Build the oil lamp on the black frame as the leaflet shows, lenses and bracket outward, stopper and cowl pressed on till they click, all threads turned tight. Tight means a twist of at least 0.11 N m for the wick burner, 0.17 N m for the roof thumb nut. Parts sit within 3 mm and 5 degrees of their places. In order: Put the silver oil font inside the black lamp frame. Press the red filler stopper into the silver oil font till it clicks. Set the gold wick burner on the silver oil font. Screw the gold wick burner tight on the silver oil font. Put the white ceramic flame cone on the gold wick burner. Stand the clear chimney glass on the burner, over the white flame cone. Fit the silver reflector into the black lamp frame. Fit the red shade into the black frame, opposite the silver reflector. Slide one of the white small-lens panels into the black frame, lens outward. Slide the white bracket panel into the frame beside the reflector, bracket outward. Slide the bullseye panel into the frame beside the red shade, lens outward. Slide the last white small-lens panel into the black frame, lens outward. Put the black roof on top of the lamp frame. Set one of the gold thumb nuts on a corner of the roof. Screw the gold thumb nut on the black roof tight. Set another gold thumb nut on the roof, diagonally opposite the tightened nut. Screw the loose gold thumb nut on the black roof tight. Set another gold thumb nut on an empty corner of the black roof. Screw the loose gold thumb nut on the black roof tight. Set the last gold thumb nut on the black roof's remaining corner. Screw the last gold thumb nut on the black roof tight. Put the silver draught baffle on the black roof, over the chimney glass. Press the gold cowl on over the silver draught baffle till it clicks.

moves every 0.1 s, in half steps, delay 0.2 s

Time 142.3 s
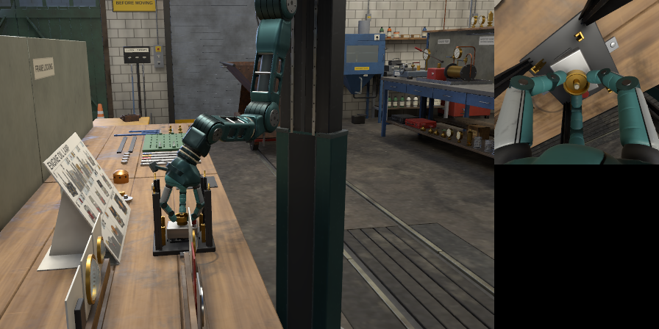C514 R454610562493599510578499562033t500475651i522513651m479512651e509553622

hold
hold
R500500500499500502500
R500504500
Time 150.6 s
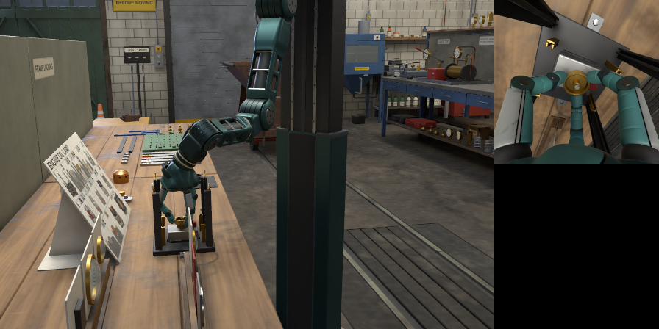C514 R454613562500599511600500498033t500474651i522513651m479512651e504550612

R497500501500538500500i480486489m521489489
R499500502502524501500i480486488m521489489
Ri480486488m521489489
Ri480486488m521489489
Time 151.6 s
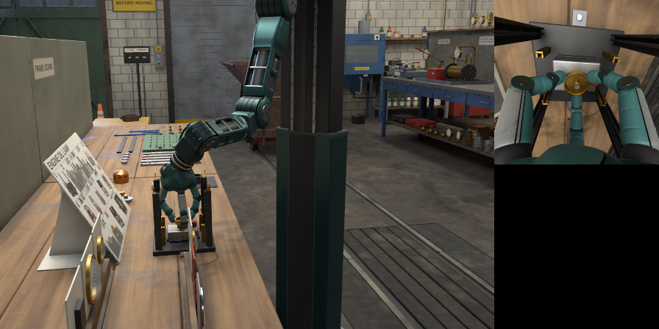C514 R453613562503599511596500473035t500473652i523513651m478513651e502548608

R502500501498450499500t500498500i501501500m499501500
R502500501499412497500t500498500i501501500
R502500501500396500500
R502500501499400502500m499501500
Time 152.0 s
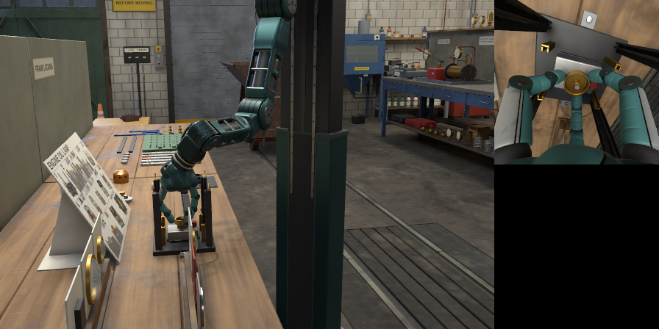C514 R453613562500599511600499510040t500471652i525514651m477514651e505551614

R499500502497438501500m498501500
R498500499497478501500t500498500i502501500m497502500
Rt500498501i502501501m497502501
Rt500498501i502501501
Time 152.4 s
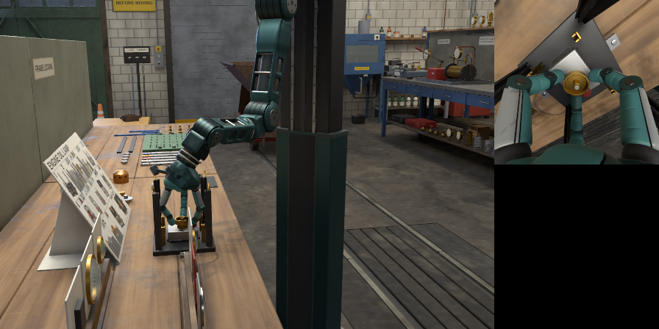C514 R453613563494599509584500555042t500470652i526515652m475515651e508553621

Rt500501501i499499501m501499501
Rt500505500i496498500m504498500
R500500500500502500500
R500500500501504498500t500505500i496497500m504497500
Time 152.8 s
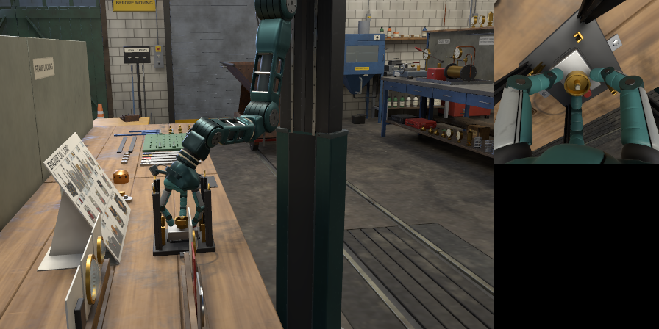C514 R453613562494599509584500554040t500472652i525514652m475514652e509553622

R500500500500504500500t500504500i496498500m504498500
R500500500500506500500t500505498i493496497m506496497
R500500500500508500500t500509496i487492494m513493494
R500500500500516500500t500513494i483490491m517491491
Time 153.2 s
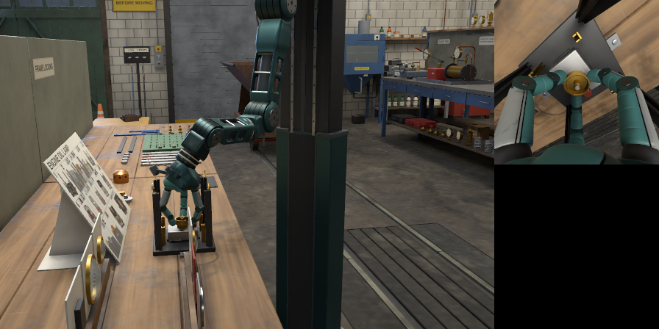C514 R453613562495599509586500552036t500474653i523513653m477513653e508553621

R500500500500524500500m516491492
R498500499500530500500
R498500499500532500500
R500500500502522501500
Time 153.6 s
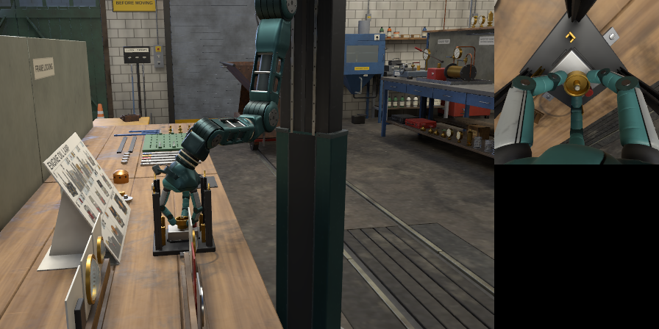C514 R453613562497599510593500537034t500475652i522513652m478513652e507552619

hold
hold
R499500502500516500500
R499500502500532500500
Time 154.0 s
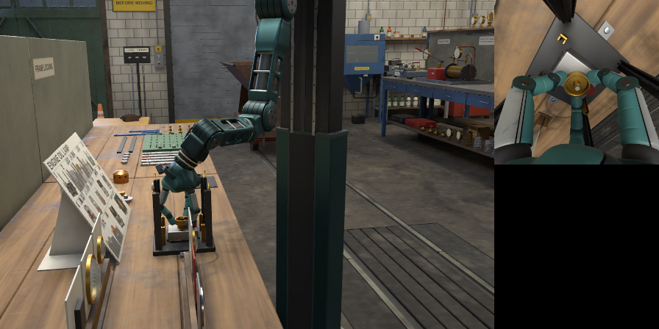C514 R453613562497599511596500528033t500475652i522513652m478513652e507552617

R500500500500538500500
R498500499500536500500
R498500499500522500500
R500500500
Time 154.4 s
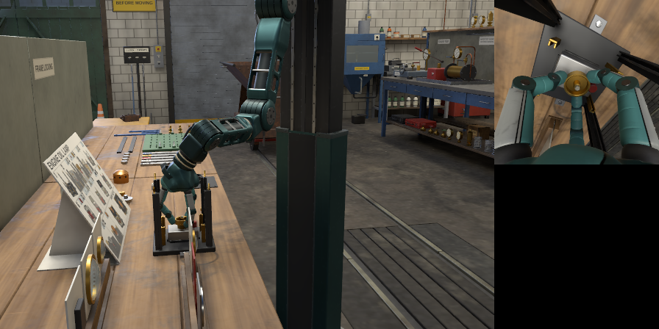C514 R453613562500599510600500500033t500476652i522513652m478513652e505550613

hold
hold
R500500500500516500500
R500500500500534500500
R500500500503540499500
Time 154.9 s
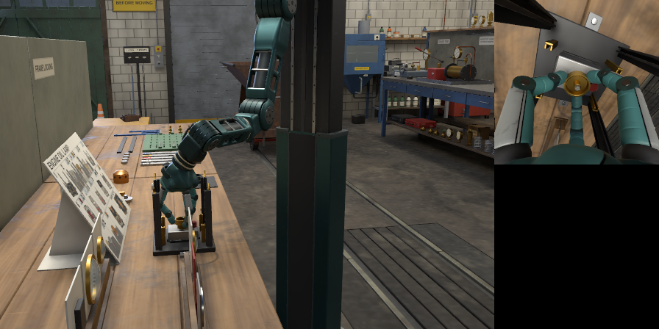C514 R453613562501599510600500494033t500475652i522513652m478513652e504550612

R499500502503536499500
R499500502500522500500t500512495i483490492m517491492
Rt500514494i480489490m519490491
Rt500516493i478488488m521488489
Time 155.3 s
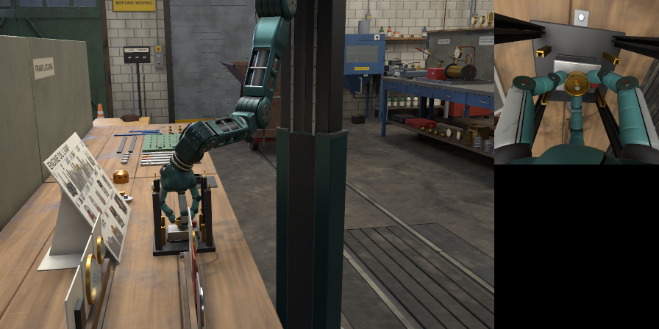C514 R453613562503599510595500470033t500475652i522513652m478513651e502548608

Rt500517492i477487487m522488488
Rt500513495i482490492m517490492
R500498500t500504499i494497498m506497498
R500496500t500499500i501500500m499500500
R500498500500498500500t500499500m499501500
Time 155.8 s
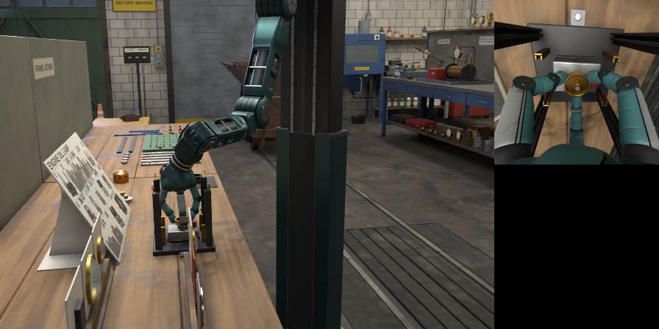C514 R453613562503599510595500470035t500475652i523513652m478513652e502548608

R500498500500486500500t500498500i501501500m499501500
R500498500500448500500t500498500i502501500m499501500
R502500501500408500500t500496500i503502500m497502500
R503500503500392500500t500497500
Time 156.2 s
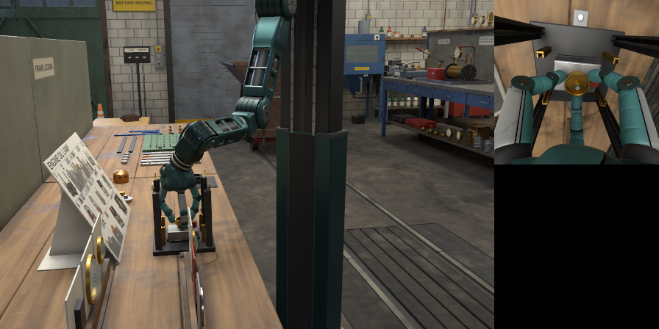C514 R453613562502599511599500488039t500473652i525514652m476514652e503549610

R501500503498396499500
R500500500497434501500t500498500i501501500
Rm499501500
hold
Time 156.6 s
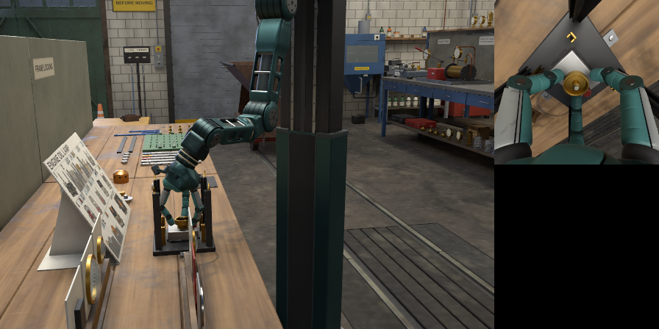C514 R453613563495599509584500554045t500469652i527516652m473515652e508553621

hold
R500500500t500502500i498499500m502499500
Rt500504500i496498500m504498500
R499500502500504500500
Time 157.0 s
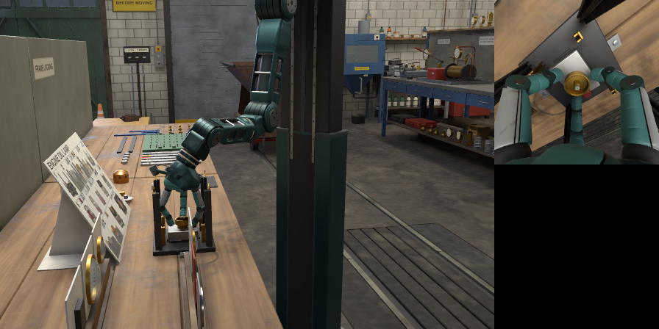C514 R453613562494599509584500554046t500469652i527516652m473516652e508553621

R500500500t500504500i496498500m504498500
R501500498500506500500t500504500i496498500m501500500
R500500500500508500500t500504500i496498500m499500500
R500500500500516500500t500503499i495497498m505497498
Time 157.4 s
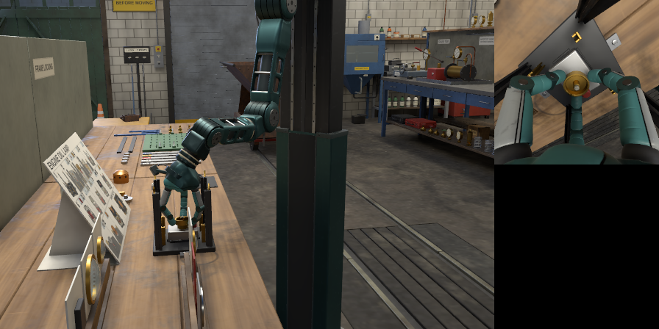C514 R453613562495599509586500552037t500473652i523513653m476514652e508553621

R500502500500524500500t500510496i486492493m516491493
R500502500500530500500t500515493i479488489m521488490
R500502500500532500500t500516493i479488488m521488490
R498500499502522501500t500517492i477487487m522487489
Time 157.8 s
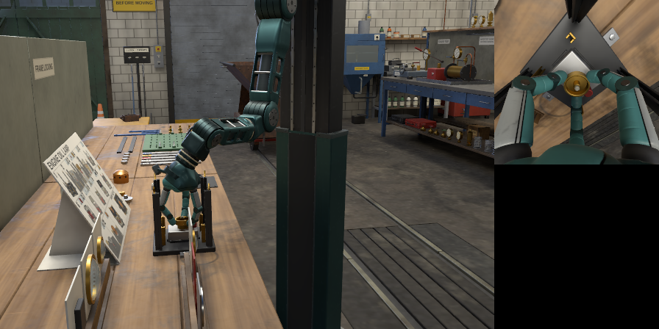C514 R453613562496599510593500537034t500475652i522513652m478513651e508552619

hold
R500500500500502500500
hold
R500500500500504500500
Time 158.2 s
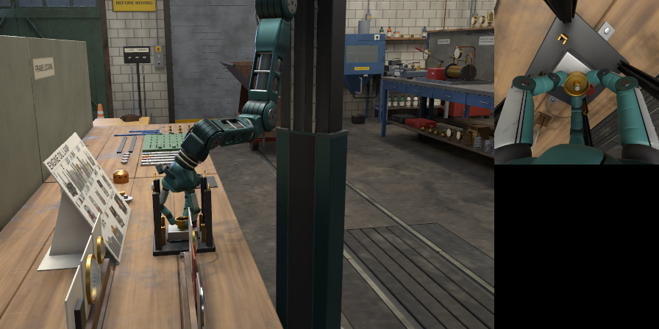C514 R453613562497599510596500528033t500475651i522513652m478513651e507552617

R500500500500518500500
R500500500500532500500
R498500499501538498500
R498500499503538499500
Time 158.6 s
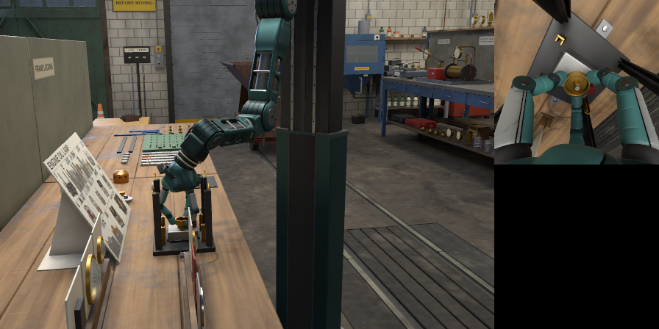C514 R453613562499599510599500513033t500475652i522512652m478513651e506551616

R500500500502524501500
hold
R498500499
hold
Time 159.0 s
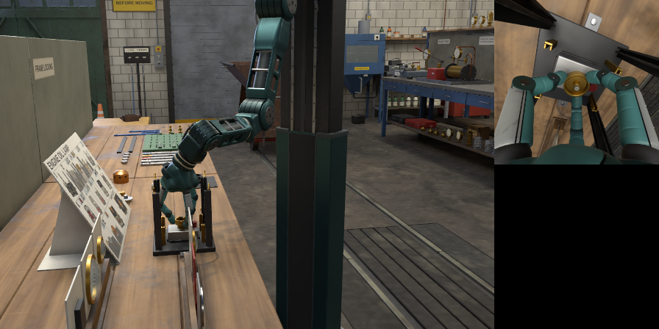C514 R454613562500599511600500500033t500475651i521512652m478513652e505550613

R498500499500504500500i479486488
R498500499500516500500i479486488
R498502499500526500500i479486488
R498502499500520500500i479486487
Ri478486487
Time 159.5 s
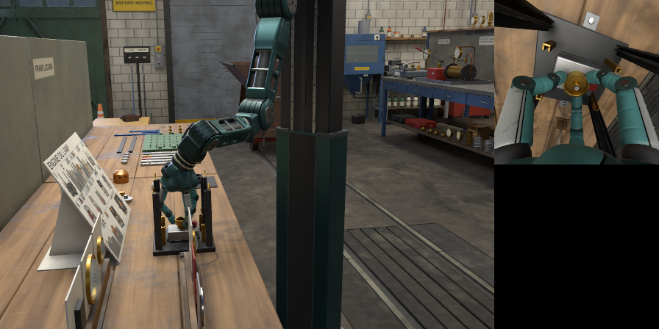C514 R453613562502599510599500489033t500476651i522512652m478513652e504549611

Ri478485487
R500500500502502501500i478485487
Ri478485487
Rt500512495i483489491m517490492
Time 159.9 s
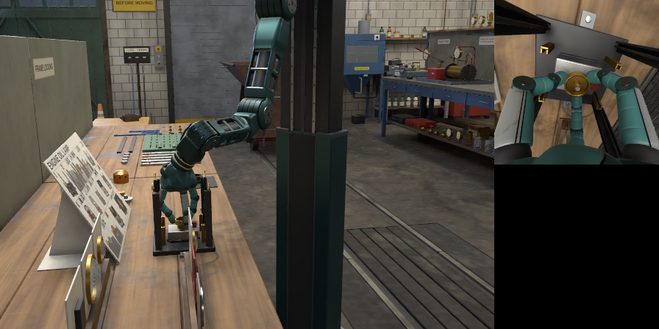C514 R453613562502599510599500487033t500476651i522512652m478513652e503549611

Rt500504499i494496498m506497498
R500498500t500499500i501500500m499500500
Rt500499500
R500494500t500498500i501501500m499501500
R500470500t500498500i501501500m499501500
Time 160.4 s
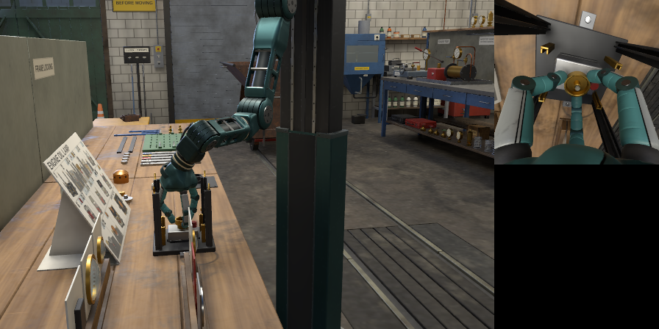C514 R453613562502599511599500487037t500474652i523514652m476514652e503549610

R500448500t500497500i502501500m498501500
R502462501t500498500i503502500
R502488501t500498500m498501500
Rt500498501
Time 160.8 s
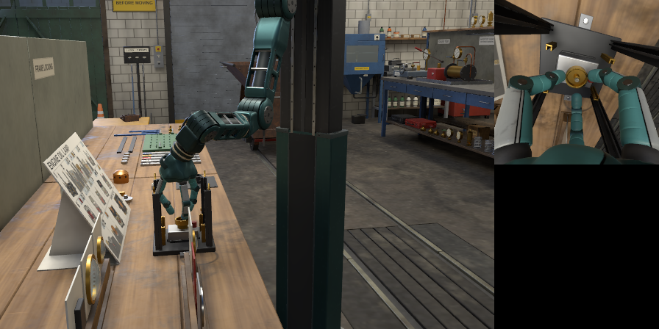C514 R453605562501599511599500487042t500471652i526515652m474515652e504549611

Rt500498501
R498494499t500501501i498499500m502499500
R499460502t500504500i496498500m504498500
R498424505500502500500
R492412527500506500500t500505498i494497498m505497498
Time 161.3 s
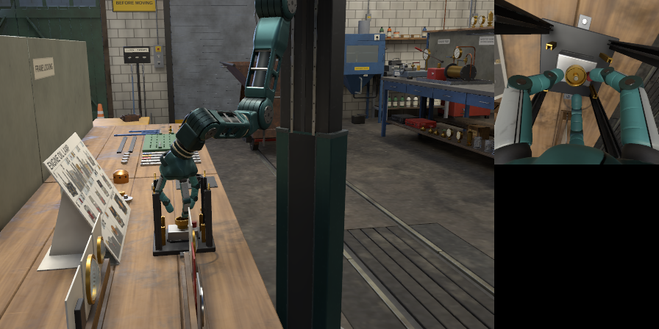C514 R453604562502599511599500487043t500470653i526515652m474515652e503549611

R484418552499514502500t500501500i499499500m501499500
R473440584499522502500t500505499i493496498m506496498
R466458610499530502500t500511496i487492494m513492494
R464468620499534502500t500499501i502501501m499501501
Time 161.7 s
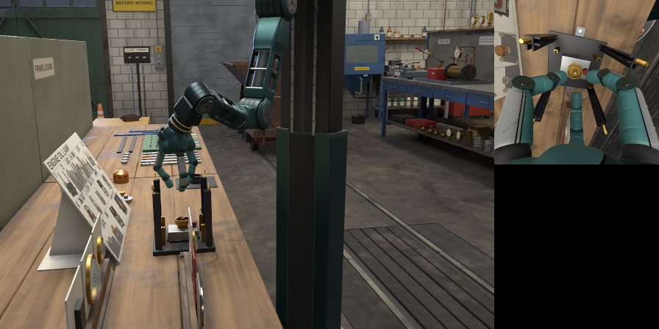C514 R450585570501600509598501479034t500475652i522513652m478513652e502550614

R463472622499536502500
R461480623500538504500
R461486623500538504500
R463494623499540502500t500499500
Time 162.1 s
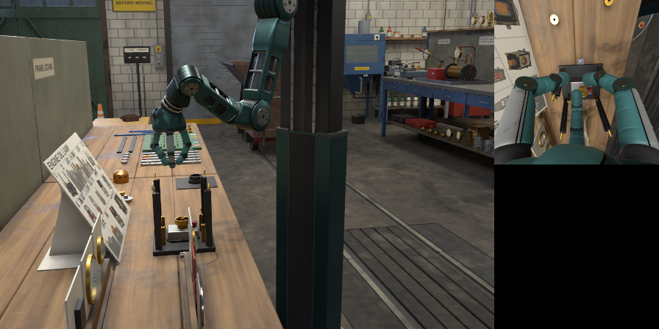C514 R441578599501600507587502451033t500475653i521512652m479512652e501552623

R462502625499540502500
R460510624500540504500
R461518623500538504500
R461528623501536503500
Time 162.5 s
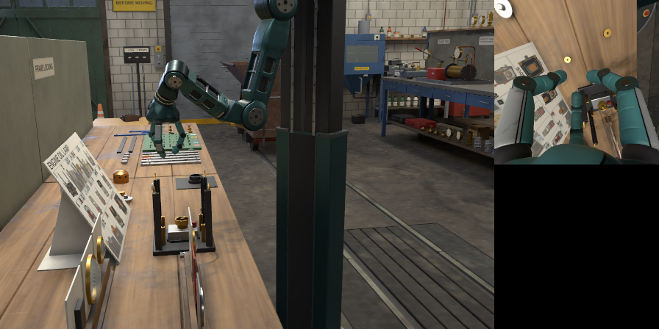C514 R433578623501600505572502430035t500474653i523513653m478513652e498552631

R462536619499536502500
R463544617499534502500
R463550617501530503500
R464556615501526503500
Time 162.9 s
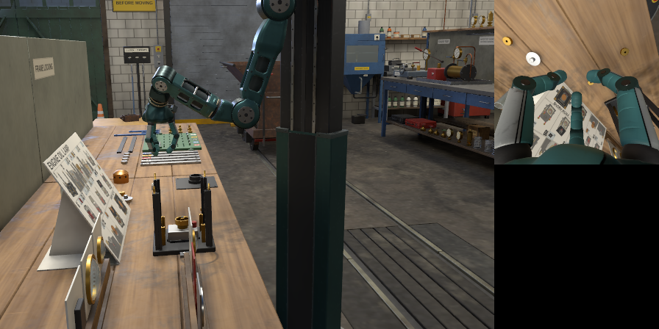C514 R423585652501600502548501412035t500474653i523513653m478513652e493551637

R466558612498524504500
R466562610498524504500
R466564605499522502500
R470558596499518502500
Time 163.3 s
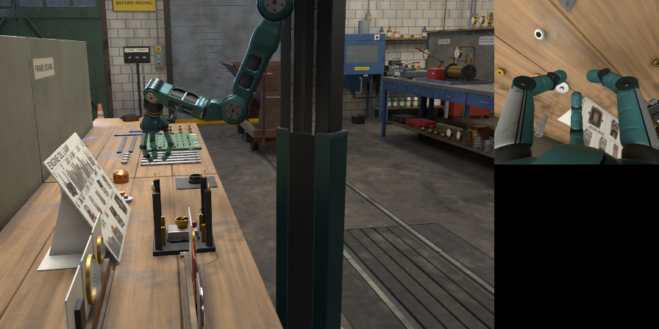C514 R416596673501600501532500405035t500474653i523513653m478513652e484547646

R475550581501514503500
R486530546501508503500
hold
hold
